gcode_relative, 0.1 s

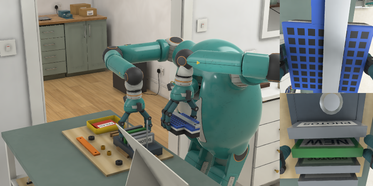R 414 25 89, -1 -1 -100, -100 -2 1, 109, tips 0 -63 145, 12 63 147, -12 62 147. L 370 269 202, 6 -1 -100, -100 2 -6, 95, tips 0 58 146, 12 -54 147, -12 -54 147. Base. Camera 1219 1401 797, -49 -81 -32, -86 52 0

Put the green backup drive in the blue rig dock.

T1 G91 G1 X-0.4 Y0.0 Z4.9 A0.0 B0.0 C0.0 S108.3
T1 M100 (thumb) 0.0 2.0 -0.4
T2 G91 G1 X0.0 Y0.0 Z0.0 A0.0 B0.0 C0.0 S80.5
